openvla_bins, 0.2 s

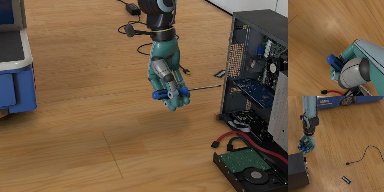R 78 16 1023, 41 88 -26, -26 38 89, 0, tips 19 54 145, 25 65 150, 5 59 148, -16 61 147, -33 74 130. Camera 573, 3 -88 -47

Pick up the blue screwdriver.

128 128 128 128 128 127 0 128 128 128 128 128 128 128 128 128 128 128 128 128 128 128
